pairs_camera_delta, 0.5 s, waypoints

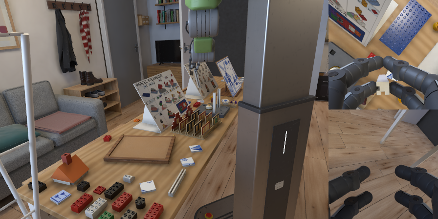R 613 112 1474, -12 10 99, 71 -69 15, 29, tips 18 -23 147, 18 22 147, -18 22 147, -18 -22 147. L 192 -274 1485, -17 92 34, -14 -37 92, 0, tips 19 6 146, 18 -7 146, -18 -14 147, -18 14 147. Base. Camera 1278, -7 -94 -34

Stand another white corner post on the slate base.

R: rotation rx=+0.1 ry=+0.0 rz=-0.1 grip=+1 thumb thumb_x=+0 thumb_y=+0 thumb_z=+0 index index_x=+0 index_y=+0 index_z=+0 middle middle_x=+0 middle_y=+0 middle_z=+0 ring ring_x=+0 ring_y=+0 ring_z=+0 | L: position x=+46 y=+90 z=+5 rotation rx=-13.2 ry=+38.5 rz=+15.4 thumb thumb_x=+0 thumb_y=-2 thumb_z=-1 index index_x=+0 index_y=+3 index_z=-1 middle middle_x=+0 middle_y=+6 middle_z=-2 ring ring_x=+0 ring_y=-6 ring_z=-2
